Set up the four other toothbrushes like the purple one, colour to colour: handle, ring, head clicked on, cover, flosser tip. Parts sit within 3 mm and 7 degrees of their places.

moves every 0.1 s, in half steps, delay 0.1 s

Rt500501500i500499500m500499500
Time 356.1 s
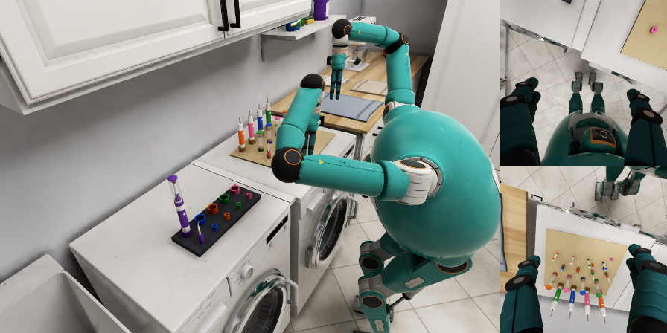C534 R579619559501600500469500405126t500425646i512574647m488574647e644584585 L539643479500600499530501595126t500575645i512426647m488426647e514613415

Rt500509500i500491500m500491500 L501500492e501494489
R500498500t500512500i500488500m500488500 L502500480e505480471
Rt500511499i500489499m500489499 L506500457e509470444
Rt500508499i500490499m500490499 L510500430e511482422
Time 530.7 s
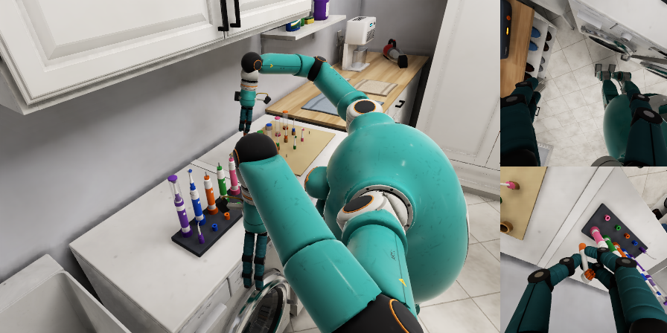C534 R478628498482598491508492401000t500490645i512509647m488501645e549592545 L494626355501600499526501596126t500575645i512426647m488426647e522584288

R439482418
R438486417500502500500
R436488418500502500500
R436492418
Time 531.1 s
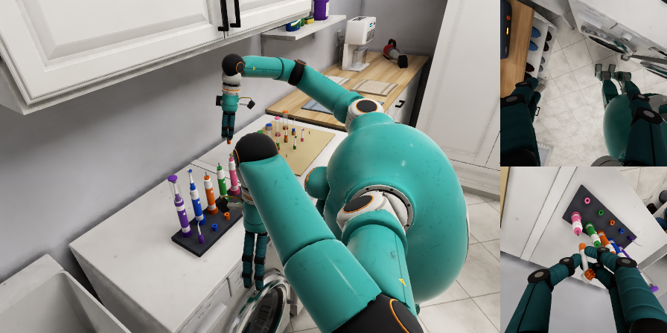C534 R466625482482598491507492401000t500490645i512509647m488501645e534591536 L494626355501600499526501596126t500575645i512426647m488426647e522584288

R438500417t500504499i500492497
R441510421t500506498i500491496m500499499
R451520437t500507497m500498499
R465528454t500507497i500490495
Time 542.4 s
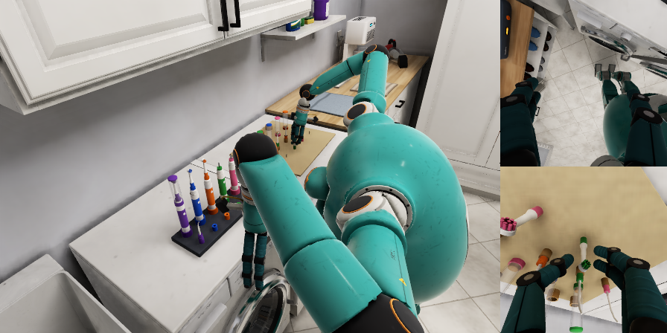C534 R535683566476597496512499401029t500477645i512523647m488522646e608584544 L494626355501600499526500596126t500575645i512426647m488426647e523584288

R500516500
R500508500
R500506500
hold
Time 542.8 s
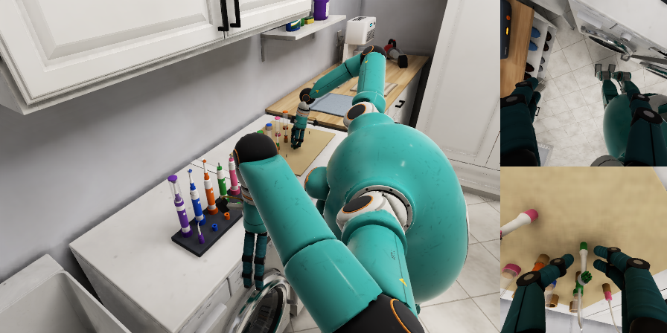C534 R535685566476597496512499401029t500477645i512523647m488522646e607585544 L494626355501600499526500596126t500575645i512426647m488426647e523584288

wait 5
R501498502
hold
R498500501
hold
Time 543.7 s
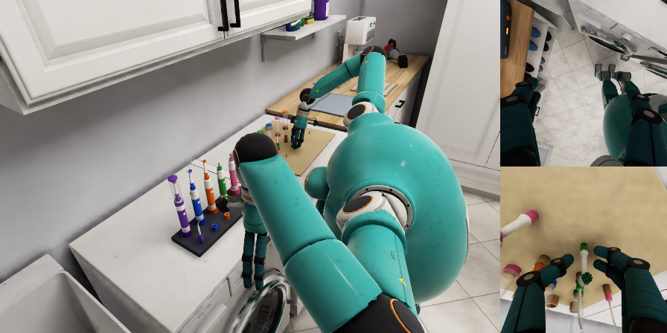C534 R535685566476597496512499401029t500477645i512523647m488522646e607585544 L494626355501600499526500596126t500575645i512426647m488426647e523584288

Rt500504500i500495499m500497500
R500498500m500496500
R498496501t500504500i500495500m500496500
R498496501t500504500i500496500m500496500
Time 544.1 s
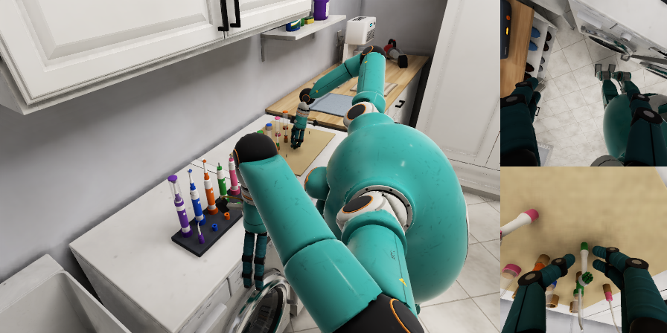C534 R535685566476597496512499401024t500479645i512520646m488520646e607585544 L494626355501600499526500596126t500575645i512426647m488426647e523584288

Rt500504500i500496500m500496500
Rt500504500i500495500m500496500
Rt500504500i500496500m500496500
Rt500504500i500496500m500496500
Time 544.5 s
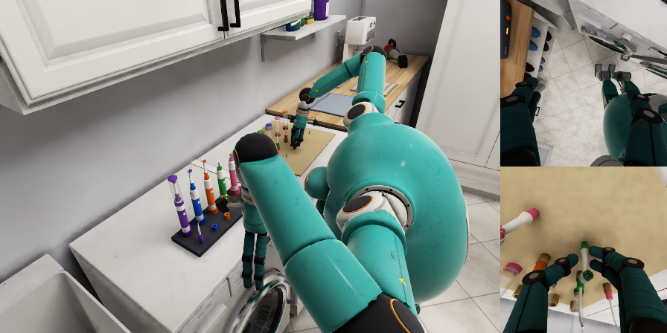C534 R535685566476597496512499401013t500485645i512514646m488515646e607585544 L494626355501600499526500596126t500575645i512426647m488426647e523584288

Rt500504500i500495500m500496500
Rt500504500m500496500
Rt500504500i500501500m500496500
Rt500504500m500496500
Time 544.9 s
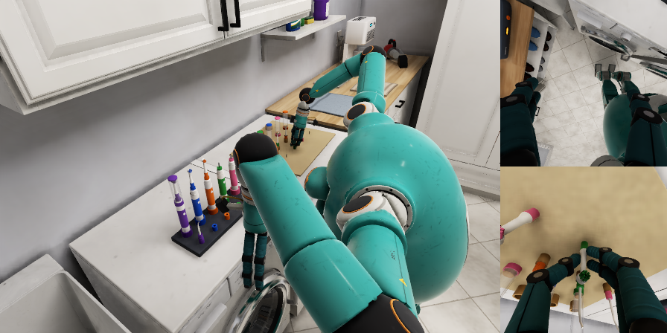C534 R535685566476597496512499401005t500489645i512512647m488511646e607585544 L494626355501600499526500596126t500575645i512426647m488426647e523584288

Rt500499500m500495500
Rm500495500
Rt500503499i500496499m500499499
Rt500509497i500493498m500497498
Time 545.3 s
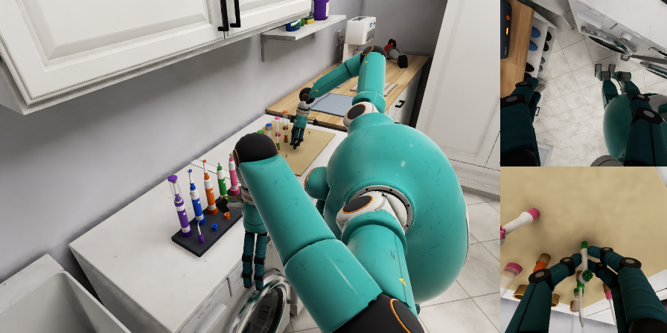C534 R535685566476597496512499401003t500490645i512514647m488506647e607585544 L494626355501600499526500596126t500575645i512426647m488426647e523584288

R500498500t500513494i500489496m500494496
R500494500
R500488500i500488495e510502497
R500484500t500509496
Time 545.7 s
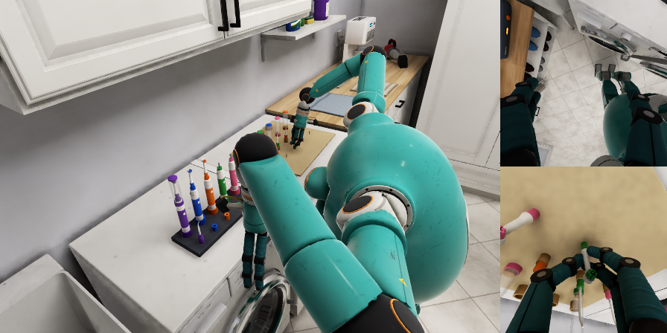C534 R535684566476597496512499401000t500494644i512513647m488503644e607585544 L494626355501600499526500596126t500575645i512426647m488426647e523584288

R498480501
R498484501
R500488500
R500494500
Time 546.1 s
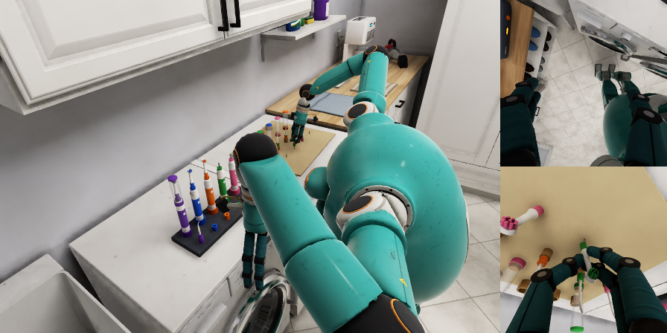C534 R535680566476597497512500401000t500494644i512512647m488503644e609585543 L494626355501600499526500596126t500575645i512426647m488426647e523584288

R500496500
R500496500
hold
hold
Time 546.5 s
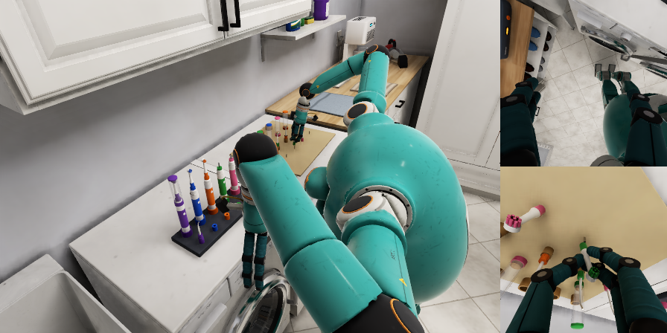C534 R535679566476597497512500401000t500494644i512512647m488503644e609584543 L494626355501600499526500596126t500575645i512426647m488426647e523584288

hold
R499488498
R494474492
R482456478
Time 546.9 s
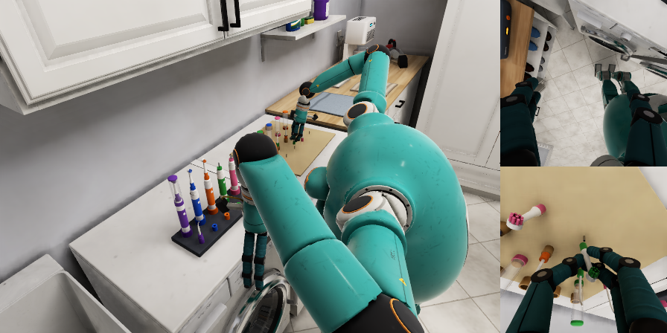C534 R534676565476597497512500401000t500494644i512512647m488503644e610584542 L494626355501600499526500596126t500575645i512426647m488426647e523584288

R470442463
R456438446
R446442436497502500500
R442448431
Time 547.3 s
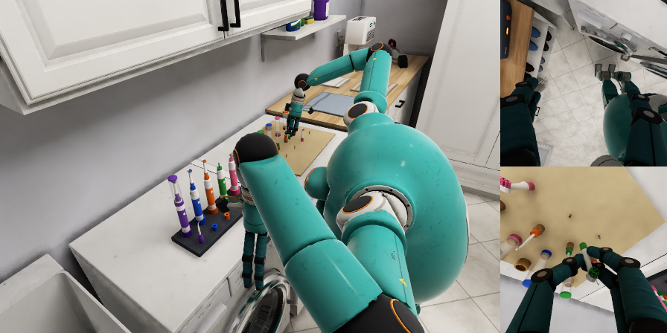C534 R525663555476597497512500401000t500494644i512512647m488503644e610583542 L494626355501600499526501596126t500575645i512426647m488426647e523584288

R439450428496504498500
R438452427496506498500
R440456425494506499500t500508497i500487495
R440458425494508499500
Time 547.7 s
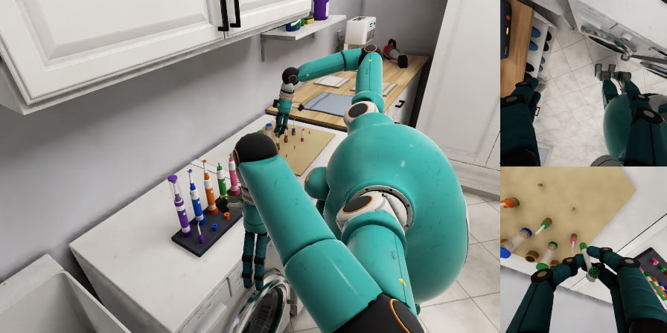C534 R512652539477597496508498400000t500494644i512512647m488503644e600586546 L494626355501600499526501596126t500575645i512426647m488426647e523584288

R440458425493510498500
R438458424492512496500
R437458425492512496500e408516513
R438456427492514496500
